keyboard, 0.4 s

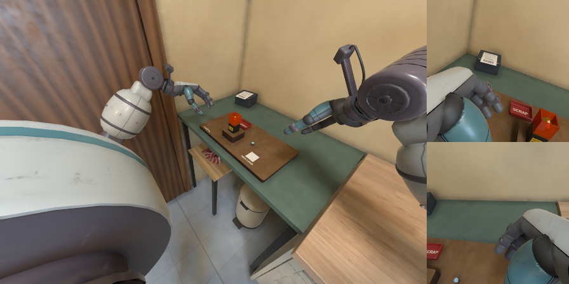R 271 268 370, -46 80 37, 82 23 52, 71, tips 21 12 153, 30 104 155, 6 104 155. L -38 322 607, 65 70 -30, -39 -3 -92, 68, tips 22 -12 153, 33 -100 155, 9 -102 154. Base. Camera 476, 0 66 75, 100 0 0

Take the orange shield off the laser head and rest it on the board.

R> a71 f31 w81 i12 q1 x11 thumb 0 5 0 index 0 -5 0 middle 0 -4 0 L> d65 f20 w5 k1 e19 l2 x3 thumb -1 5 0 index 1 -6 0 middle 0 -5 1
